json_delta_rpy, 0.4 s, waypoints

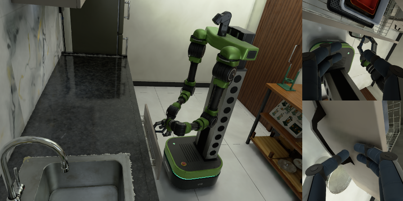R 416 1 556, 72 -19 -67, 60 -33 73, 11, tips 0 -15 145, 12 11 146, -12 14 147. L 431 217 725, 9 -55 -83, 16 -82 56, 40, tips 0 29 146, 12 -28 147, -12 -27 147. Base. Camera 939 1426 1709, -26 -83 -50, -96 24 11

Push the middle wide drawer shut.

{"right": {"position": {"x": 120.6, "y": -8.8, "z": -0.2}, "rotation": {"roll": 0.0, "pitch": -0.2, "yaw": -0.2}, "grip": 0.13, "thumb": {"thumb_x": 0.0, "thumb_y": -0.6, "thumb_z": 0.3}, "index": {"index_x": 0.0, "index_y": 12.2, "index_z": 3.0}, "middle": {"middle_x": 0.0, "middle_y": 0.0, "middle_z": 0.1}}, "left": {"position": {"x": 0.4, "y": 0.0, "z": -0.3}, "thumb": {"thumb_x": 0.0, "thumb_y": 0.1, "thumb_z": 0.0}, "index": {"index_x": 0.0, "index_y": -0.1, "index_z": -0.1}, "middle": {"middle_x": 0.0, "middle_y": -0.4, "middle_z": 0.1}}, "base": {"forward": -0.1, "left": 0.0, "turn_left": 0.0}}
